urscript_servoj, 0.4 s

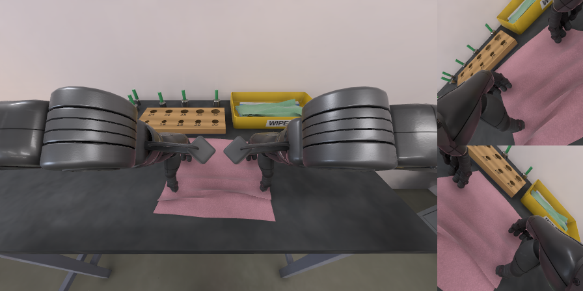R joints 130 41 -86 128 -106 87 -102, 492 -93 20, 1 0 -100, 99 16 1, 75, tips 15 2 125, 21 92 126, 4 93 125, -13 91 121, -27 90 109. L joints 133 41 -89 128 76 -84 80, 490 91 21, 1 0 -100, -99 15 -1, 74, tips 15 -2 125, 21 -90 125, 4 -91 125, -13 -91 122, -28 -92 108. Torso joints 74. Base. Head 0 22. Camera 273 0 307, 73 0 -68, 0 -100 0
servoj([2.2673, 0.7198, -1.4973, 2.2330, -1.8433, 1.5137, -1.7743]) # right
rq_move(55) # right
set_thumb([0.015, 0.002, 0.125]) # right
set_index([0.021, 0.092, 0.126]) # right
set_middle([0.004, 0.093, 0.125]) # right
set_ring([-0.013, 0.091, 0.121]) # right
set_little([-0.027, 0.090, 0.109]) # right
servoj([2.3298, 0.7162, -1.5614, 2.2344, 1.3208, -1.4710, 1.3947]) # left
rq_move(59) # left
set_thumb([0.015, -0.002, 0.125]) # left
set_index([0.021, -0.090, 0.125]) # left
set_middle([0.004, -0.091, 0.125]) # left
set_ring([-0.013, -0.091, 0.122]) # left
set_little([-0.028, -0.092, 0.108]) # left
set_torso([0.074])
set_base([0.000, 0.000, 0.0000])
set_head([0.0012, 0.3799])

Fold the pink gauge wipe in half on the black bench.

servoj([2.2683, 0.7171, -1.4962, 2.2379, -1.8418, 1.5166, -1.7672]) # right
rq_move(87) # right
set_thumb([0.015, 0.009, 0.125]) # right
set_index([0.021, 0.088, 0.126]) # right
set_middle([0.004, 0.085, 0.125]) # right
set_ring([-0.013, 0.085, 0.121]) # right
set_little([-0.027, 0.087, 0.109]) # right
servoj([2.3219, 0.7168, -1.5644, 2.2155, 1.3129, -1.4634, 1.3762]) # left
rq_move(88) # left
set_thumb([0.015, -0.007, 0.125]) # left
set_index([0.021, -0.085, 0.125]) # left
set_middle([0.004, -0.085, 0.125]) # left
set_ring([-0.013, -0.085, 0.122]) # left
set_little([-0.028, -0.087, 0.109]) # left
set_base([0.000, 0.000, -0.0004])
set_head([0.0003, 0.3818])
